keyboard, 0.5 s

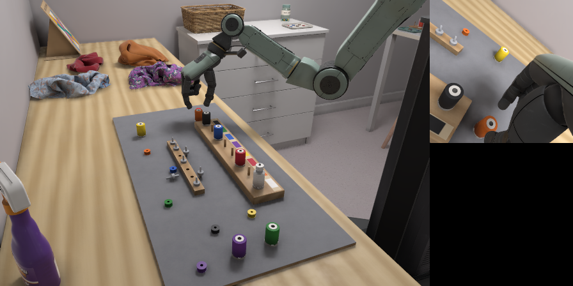R -55 437 1063, -1 100 -1, -93 -2 -36, 23, tips 19 27 148, 20 86 150, 8 52 89, -14 49 80. Camera 512, 0 48 88, 100 0 0

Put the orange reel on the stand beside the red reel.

> f24 x8 thumb 0 6 0 index 1 -7 0
